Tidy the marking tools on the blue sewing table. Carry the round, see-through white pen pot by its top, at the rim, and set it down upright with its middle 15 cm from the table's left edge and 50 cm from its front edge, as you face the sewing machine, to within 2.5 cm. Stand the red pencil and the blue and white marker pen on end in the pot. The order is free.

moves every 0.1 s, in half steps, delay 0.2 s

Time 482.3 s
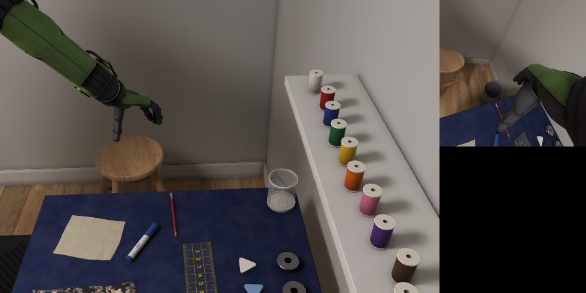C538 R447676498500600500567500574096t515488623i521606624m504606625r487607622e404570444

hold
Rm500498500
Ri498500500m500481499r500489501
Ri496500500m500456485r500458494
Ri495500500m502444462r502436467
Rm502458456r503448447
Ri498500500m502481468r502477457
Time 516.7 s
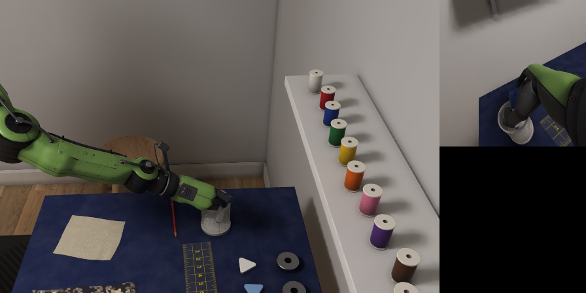C538 R500708471545566560582496443029t516516609i516574608m507544574r490541566e394643446

R479492497476472500500t501509499i500495500
R476496500477470502500t500497499i500499499
R475498503478470501500t500499499i501496498m500500498r500500498
R477500502478470501500t500500501i500498500m499500500r500499500
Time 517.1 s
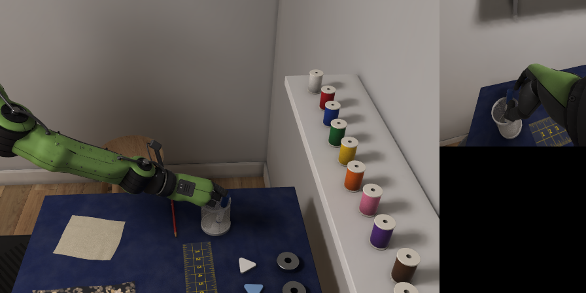C538 R495706471532577555592488463015t517526606i517568607m507544574r490541566e395636442

R477500502478470501500t500503500
R476500505478470501500t501504500m500500501r500500501
R476500505480470500500i500497500r500501500
R476500505480468500500i500499500
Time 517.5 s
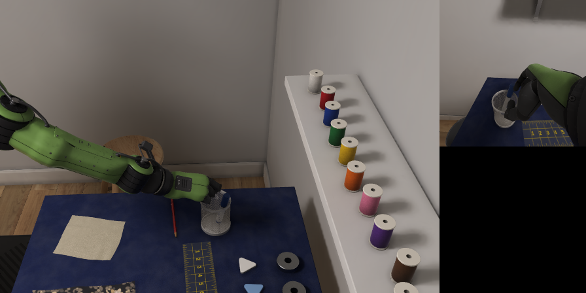C538 R489707471520585548598484486014t517526606i517566607m506544574r490540566e396630440

R476498505480468500500t500502499i501497499
R476500505480468500500t500501500i500501500
R476500505480468500500
R475500503481468502500t500499501
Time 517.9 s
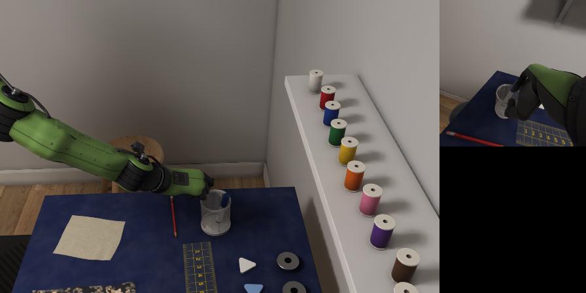C538 R484707471510591539598484511010t518529606i518564607m506544574r490541566e398625440

R476500505481468502500
R476500505483468501500
R474500506483468501500
R475500503484468503500
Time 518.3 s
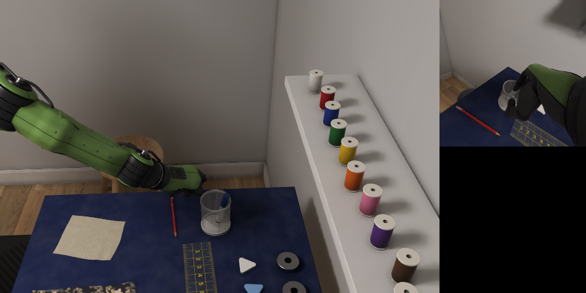C538 R479708472502596528593488535012t518528607i518565607m506544574r490541566e401619441

R476500505484468503500
R476500505486470502500
R478500506487472501500
R482500504490478502500
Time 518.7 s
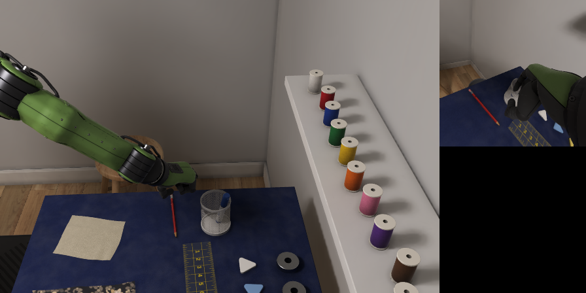C538 R474708472495599517583495556012t518528607i518565607m506544574r490541566e404614443

R487500501492484502500
R494500501
hold
hold
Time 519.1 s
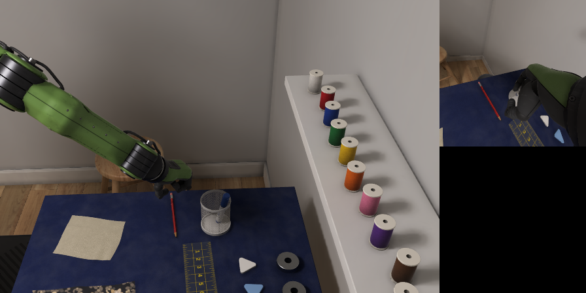C538 R471708472493599510575499566012t518528607i518565607m506544574r490541566e406612445

hold
R498502501
R498512501e500514500
R500528500e500530500
R502544499e499544498
R502554499e496550497
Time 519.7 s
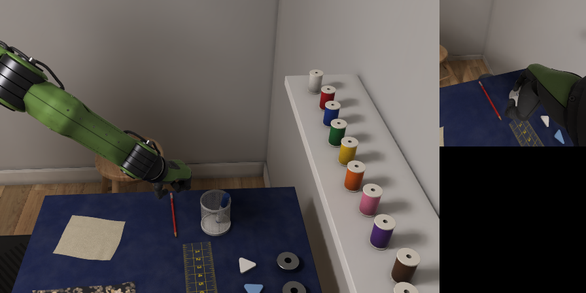C538 R470710473493599510575499566012t518528607i518565607m506544574r490541566e405614445

R500556500e496550497
R503552501e497548499
R503550501e499548498
R503548501e500546500
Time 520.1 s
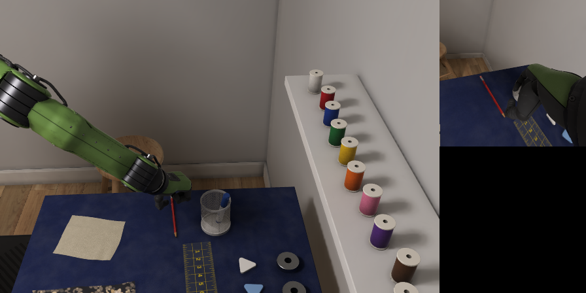C538 R470721472493599510576499565012t518528607i518565607m506544574r490541566e405625444

R503550501e499546498
R503548501e500546500
R503548501e500546500
R503540501501498502500e501544502
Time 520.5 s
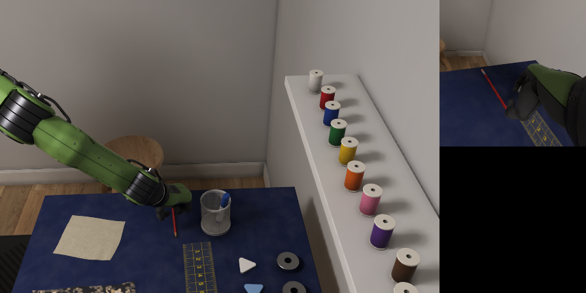C538 R470731472493599510576499565012t518528607i518565607m506544574r490541566e405635444

R502530499e504534503
hold
hold
hold
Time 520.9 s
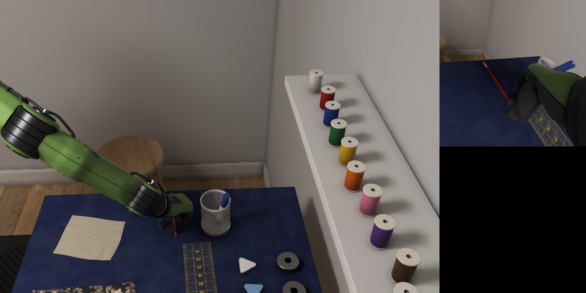C538 R471738472492599510575499566012t518528607i518565607m506544574r490541566e406642445

R498500501
hold
R500502500
R500506500500506500500
R501512502497512499500
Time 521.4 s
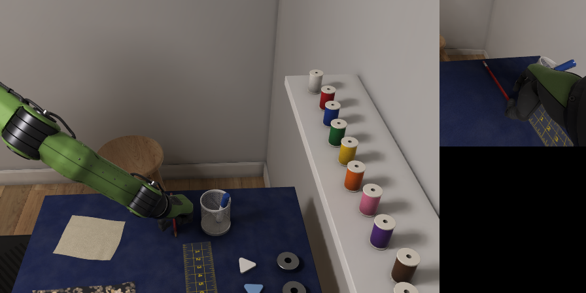C538 R471738472493599510575499566012t518528607i518565607m506544574r490541566e405642445

R501520502496520500500
R501524502493528499500
R500524500492530497500
R498518501494530496500
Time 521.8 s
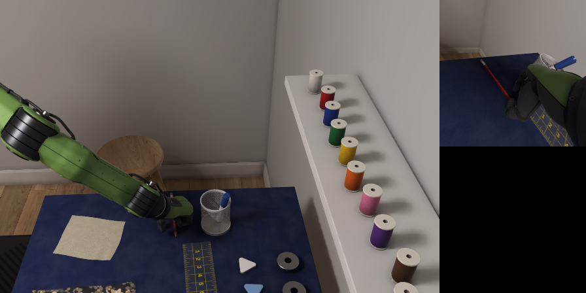C538 R471741472494599509582500558012t518528607i518565607m506544574r490541566e405642444

R497514499497524495500
R498510501498516496500
R498504501499508498500
hold
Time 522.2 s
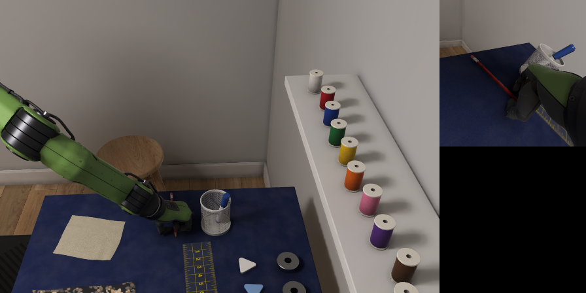C538 R471745472498600506591499541012t518528607i518565607m506544574r490541566e405643444

hold
Rt500504500i500496500
Rt500505500
Ri500495500
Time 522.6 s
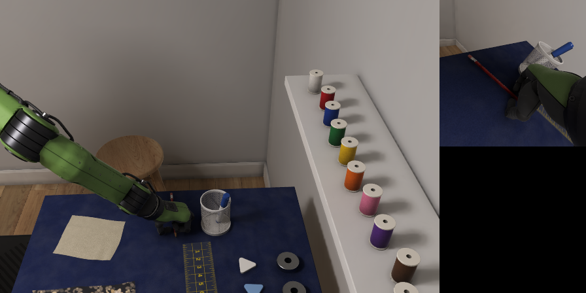C538 R471745472498600506592499539011t517528606i518565607m506544574r490541566e405643444

Ri500495500
Rt500502500
Ri500495500
Rt500502500i500495500
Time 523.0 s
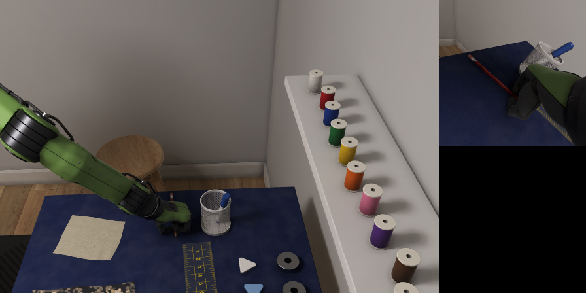C538 R471745472498600506592499539003t517533606i518559608m506544574r490541566e405643444

Rt500503500
Rt500503500i500495500
Rt500501500i500500501
Rt500500499i500498499
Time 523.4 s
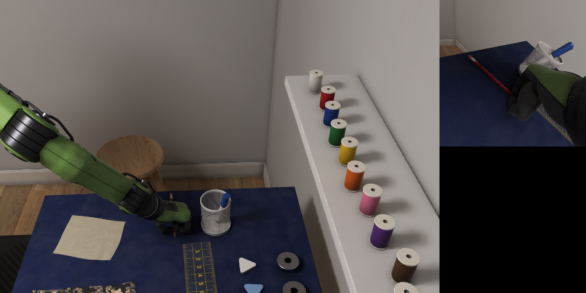C538 R471745472498600506592499539000t517535606i519555608m506544574r490541566e405643444

Rt501502498i501497498m500500497r500500497
hold
R500496500499494503500t501504498i501496498m500500497r500500497
R500488500502486508500t500503499m500500497r500500497
